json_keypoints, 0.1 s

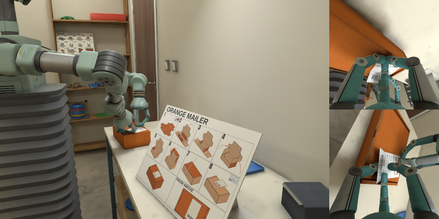R 472 39 93, 31 65 -69, 91 1 42, 20, tips 0 -18 147, 15 9 146, -15 9 146. L 536 110 86, -8 -25 -97, 99 -16 -4, 0, tips 0 11 141, 7 1 140, -4 0 142. Base. Camera 355 -1090 451, 25 94 -23, 96 -27 -2
{"right": {"points": [434.7, -38.8, 176.4, 454.5, 39.0, 85.0, 490.5, 39.2, 101.6], "thumb": [0.0, -18.0, 146.6], "index": [15.1, 8.9, 146.5], "middle": [-15.5, 9.2, 146.4]}, "left": {"points": [544.7, 139.8, 201.5, 545.5, 108.8, 85.2, 525.7, 111.9, 85.9], "thumb": [0.0, 11.0, 140.5], "index": [6.6, 1.0, 140.5], "middle": [-4.5, -0.2, 142.3]}, "base": [0.0, 0.0, 0.000]}

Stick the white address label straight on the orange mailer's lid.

{"right": {"points": [434.0, -39.3, 173.2, 447.5, 38.6, 79.3, 494.3, 38.8, 100.2], "thumb": [0.0, -18.5, 147.7], "index": [14.9, 9.1, 146.5], "middle": [-34.0, 2.1, 148.8]}, "left": {"points": [545.2, 141.1, 206.8, 556.2, 108.5, 89.9, 514.5, 115.2, 91.8], "thumb": [0.0, -9.0, 129.5], "index": [-19.2, 13.0, 119.1], "middle": [21.6, 13.5, 117.4]}}
